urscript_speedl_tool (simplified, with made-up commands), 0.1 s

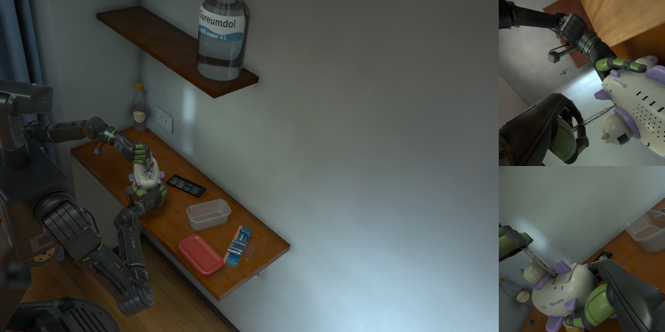R -222 1190 1301, -30 20 93, 95 1 31, 73, tips 16 3 125, 21 92 126, 4 90 125, -12 85 121, -28 104 102. L -211 1050 1312, 92 21 34, -33 -9 94, 0, tips 17 -39 105, 19 -55 107, 6 -45 62, -10 -43 56, -22 -42 50. Base. Camera 1271, 9 62 78, 99 -14 0

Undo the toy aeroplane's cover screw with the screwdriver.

right: speedl(in_tool([0.000, 0.000, 0.000, 0.00, 0.00, 0.00]), a=5)
right: rq_move(100)
right: set_thumb([0.000, 0.000, 0.000])
right: set_index([0.000, 0.000, 0.000])
right: set_middle([0.000, 0.000, 0.000])
right: set_ring([0.000, 0.000, 0.000])
right: set_little([0.000, 0.000, 0.000])
left: speedl(in_tool([-0.002, 0.012, 0.009, -0.87, 0.02, -0.12]), a=5)
left: rq_move(254)
left: set_thumb([0.000, 0.000, 0.000])
left: set_index([0.000, 0.000, 0.000])
left: set_middle([0.000, 0.000, 0.000])
left: set_ring([0.000, 0.000, 0.000])
left: set_little([0.000, 0.000, 0.000])
set_base([0.000, 0.000, 0.00])
